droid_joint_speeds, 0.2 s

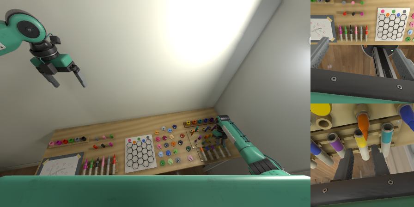R joints 20 34 -23 59 35 -102 -10, 443 -503 54, -51 -10 -85, 17 -99 1, 30. L joints 119 67 -104 112 105 -97 45, 502 366 599, 0 0 -100, 0 -100 0, 110. Torso joints 923. Base. Head 0 49. Camera 133 0 902, 65 0 -76, 0 -100 0

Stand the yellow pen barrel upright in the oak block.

[0.02, -0.04, -0.02, -0.11, -0.03, 0.07, -0.03, 0.72, 0.00, 0.00, 0.00, 0.00, 0.00, 0.00, 0.00, 0.00, 0.000, 0.000, 0.000, 0.00, 0.00, 0.00]
